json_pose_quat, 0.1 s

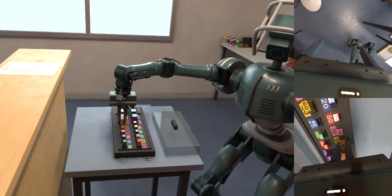R 602 -298 77, 1 0 -100, 91 -41 1, 13. L 392 408 261, 0 0 -100, 0 -100 0, 110. Base. Camera 1067 557 620, -52 -75 -41, -84 54 6
{"right": {"position": [0.602, -0.298, 0.077], "rotation": [0.002, 0.839, 0.544, 0.003], "gripper": 0.013}, "left": {"position": [0.392, 0.408, 0.261], "rotation": [0.000, -1.000, 0.000, 0.000], "gripper": 0.110}, "base": [0.000, 0.000, 0.000]}

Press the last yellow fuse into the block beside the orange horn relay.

{"right": {"position": [0.602, -0.298, 0.071], "rotation": [-0.002, 0.839, 0.544, 0.001], "gripper": 0.000}}
